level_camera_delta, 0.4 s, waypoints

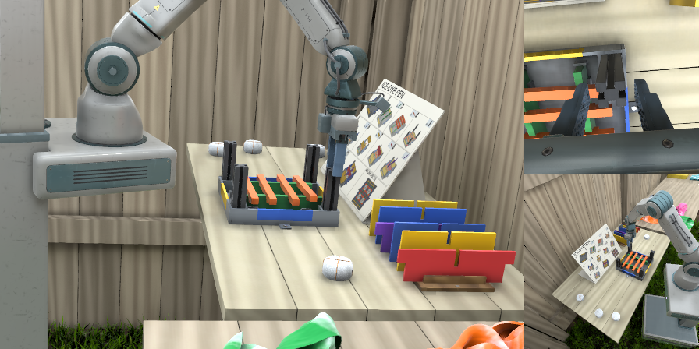R 191 413 1535, -1 100 1, 15 1 -99, 44. Base. Camera 544, 2 28 96, 100 -8 0

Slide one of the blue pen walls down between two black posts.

R529469474500501500482 B500500500
